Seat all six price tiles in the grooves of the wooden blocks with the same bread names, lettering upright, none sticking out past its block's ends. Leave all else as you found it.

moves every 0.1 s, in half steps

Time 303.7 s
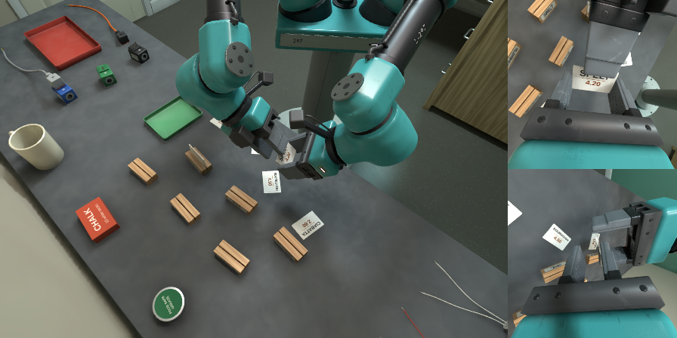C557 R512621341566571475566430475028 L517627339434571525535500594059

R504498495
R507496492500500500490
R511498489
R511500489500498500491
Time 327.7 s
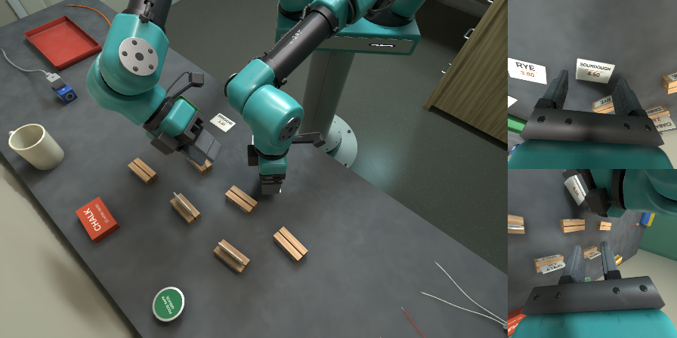C557 R479614333566571476566429476028 L508647341500600500504500400072

L499524497
L499524497
L501518498500498500497
L500514500
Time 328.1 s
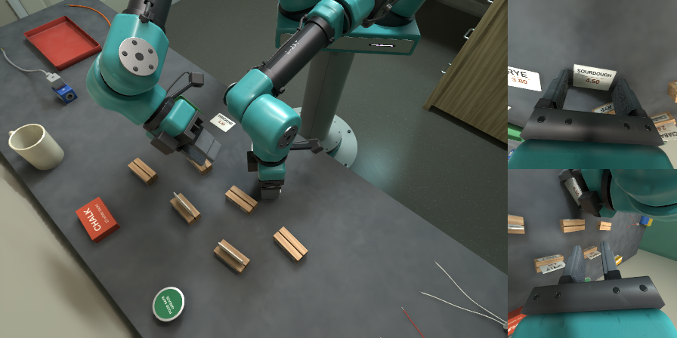C557 R479614333566571476566429476028 L508652340501600500504500400069

L500508500
L500506500500500500497
hold
L500502500500500500497
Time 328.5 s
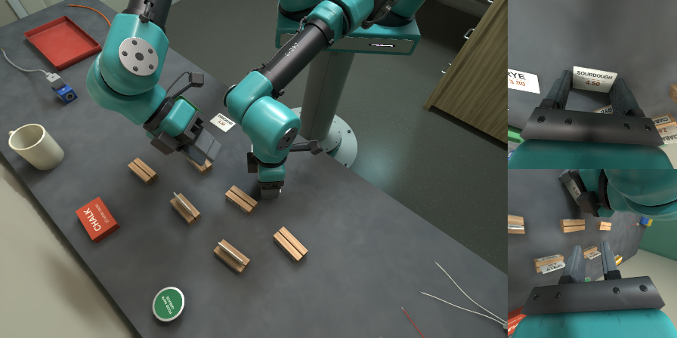C557 R479614333566571476566429476028 L508653340501600500504500400063

hold
L500502500500500500497
hold
L500502500498500499497
